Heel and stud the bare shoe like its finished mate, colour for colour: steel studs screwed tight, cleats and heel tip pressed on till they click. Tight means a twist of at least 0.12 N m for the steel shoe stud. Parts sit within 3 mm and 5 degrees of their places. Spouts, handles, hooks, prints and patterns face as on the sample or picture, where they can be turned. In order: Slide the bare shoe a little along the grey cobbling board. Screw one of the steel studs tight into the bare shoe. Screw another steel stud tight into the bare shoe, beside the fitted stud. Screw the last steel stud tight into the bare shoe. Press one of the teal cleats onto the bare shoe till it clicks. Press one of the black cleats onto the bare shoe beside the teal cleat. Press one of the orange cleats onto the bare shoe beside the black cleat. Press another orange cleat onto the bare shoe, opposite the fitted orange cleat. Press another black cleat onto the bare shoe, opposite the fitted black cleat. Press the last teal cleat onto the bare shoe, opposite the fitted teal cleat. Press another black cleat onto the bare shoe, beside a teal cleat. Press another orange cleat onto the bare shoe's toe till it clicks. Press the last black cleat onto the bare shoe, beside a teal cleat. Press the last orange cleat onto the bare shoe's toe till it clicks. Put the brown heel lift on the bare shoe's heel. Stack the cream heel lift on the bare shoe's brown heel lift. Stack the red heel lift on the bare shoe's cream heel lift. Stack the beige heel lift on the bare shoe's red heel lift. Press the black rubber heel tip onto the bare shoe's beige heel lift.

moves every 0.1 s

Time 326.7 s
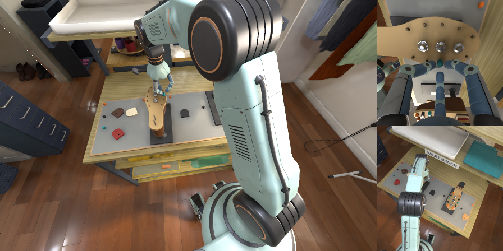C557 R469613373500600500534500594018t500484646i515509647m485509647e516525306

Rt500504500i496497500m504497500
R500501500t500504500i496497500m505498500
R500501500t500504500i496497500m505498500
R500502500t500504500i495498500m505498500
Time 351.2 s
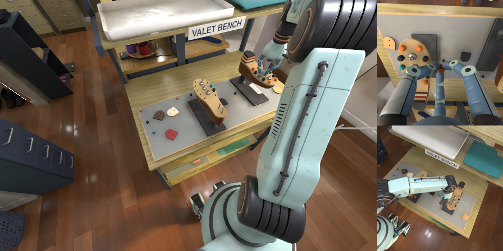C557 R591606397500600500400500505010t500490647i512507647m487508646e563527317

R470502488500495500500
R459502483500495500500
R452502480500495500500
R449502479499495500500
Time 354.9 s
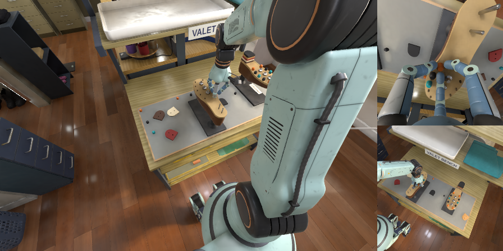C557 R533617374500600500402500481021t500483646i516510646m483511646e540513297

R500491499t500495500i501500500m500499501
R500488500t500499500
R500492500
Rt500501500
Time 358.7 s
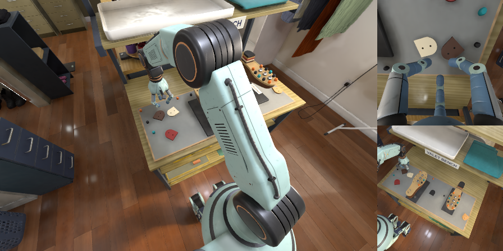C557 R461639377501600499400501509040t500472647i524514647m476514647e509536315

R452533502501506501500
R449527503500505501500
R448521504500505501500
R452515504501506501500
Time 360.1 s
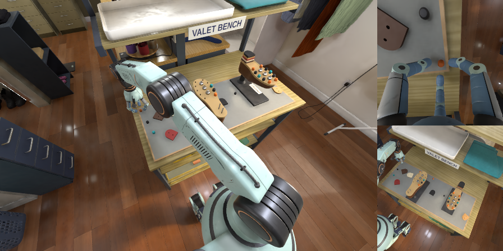C557 R428653380500600500403500523040t500472647i524514647m476514647e488568321

R499506500t500505500i496498500m504497500
R498512501
R498512501t500505500i496498500m504497500
R499508500t500505500i496497500m505498500
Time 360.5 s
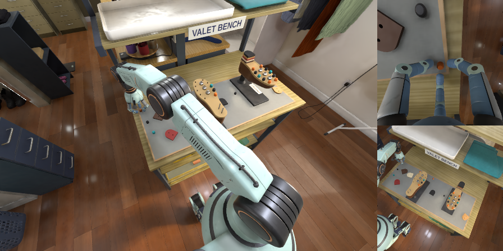C557 R428657380500600500403500523031t500477647i521512647m480511647e487571321

R500505500t500505500i496497500m505498500
Rt500505500i496497500m505498500
R500500500t500505500i496498500m505497500
Rt500505500i495498500m505497500
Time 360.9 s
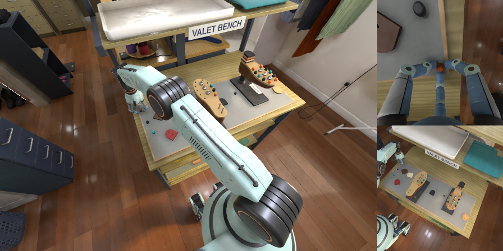C557 R428658380500600500403500523019t500483647i516509647m485509647e487572321

Rt500505500i495498500m505497500
Rt500505500i495497500m505497500
Rt500501500i499499500m502498499
Rt500504498i495497497m506496496
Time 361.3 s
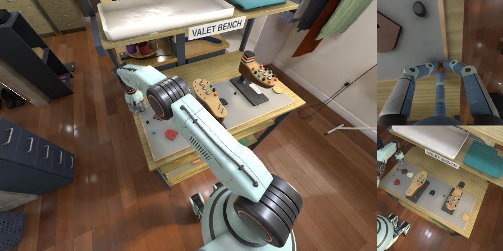C557 R427658380500600500403500523013t500486648i513508648m487508648e487572321

Rt500507496i491494494m510494494
Rt500509495i489493493m512493493
R500499500
R502493500
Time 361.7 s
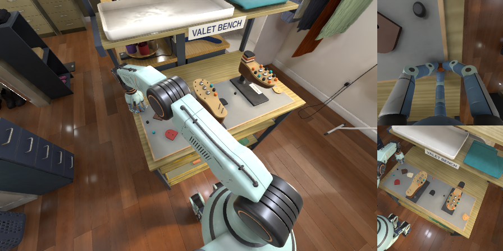C557 R428658380500600500403500523011t500487646i512507646m488507647e487572321

R507487499500501500500m511494494
R517484497
R527482496
R538481494
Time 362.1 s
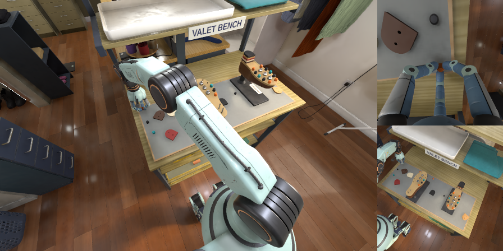C557 R435651379500600500403500524011t500487646i512507646m488507647e492560320

R547480492
R550476492500501500500
R549473492
R549472492
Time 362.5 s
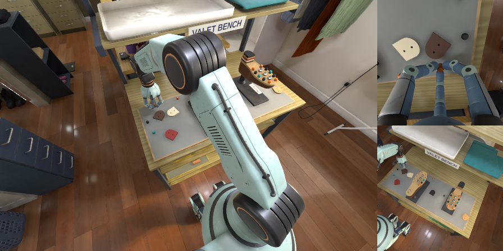C557 R456641376499600500403499524011t500487646i512507646m488507647e505539315

R548472493
R548472493499501499500
R549472493
R550472493
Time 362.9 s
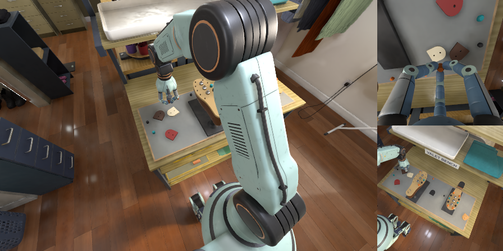C557 R477629372499600500403499525011t500487646i512507646m488507647e519525307

R549473494
R549474494
R549474494499501499500
R549477494
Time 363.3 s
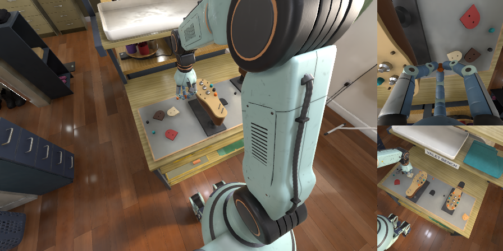C557 R499617370499600500403499526011t500487646i512507646m488507647e530515298

R547482496500501499500
R541489497
R533496498
R520503499
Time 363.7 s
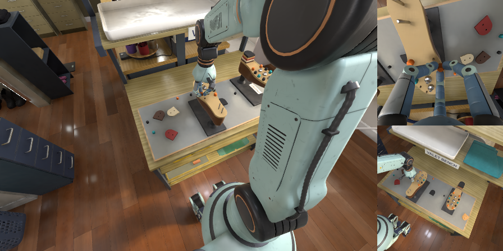C557 R517612368499600500404499527011t500487646i512507646m488507647e537511292

R510506500
R504505500
hold
hold
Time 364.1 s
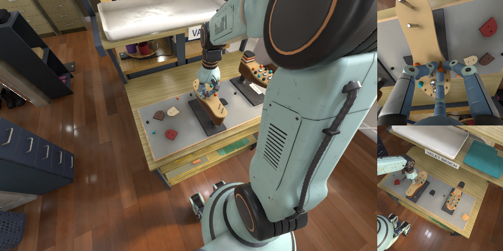C557 R520614368500600500404500527011t500487646i512507646m488507647e537511293

hold
hold
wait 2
R501504500
R501507500
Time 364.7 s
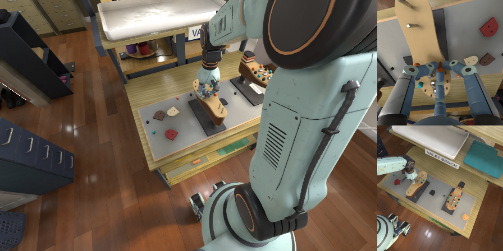C557 R520615368500600500404500527011t500487646i512507646m488507647e537512293

R501507500
R500506500
R500505500
R500504500
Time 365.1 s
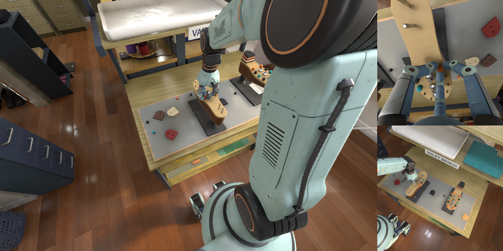C557 R520617368500600500404500527011t500487646i512507646m488507647e537512294

R500503500
hold
hold
R500499500t500506497i493496496m509496496
R499499500t500502499i497498499m503499499
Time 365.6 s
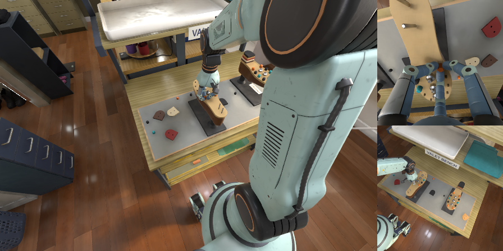C557 R520618368500600500404500527011t500487646i512507646m488507647e537512294

R499499500t500499500i501500500m499500500
R499499500t500497500i502501500m497501500
R499497500t500496500i503502500m496502500
R500494500
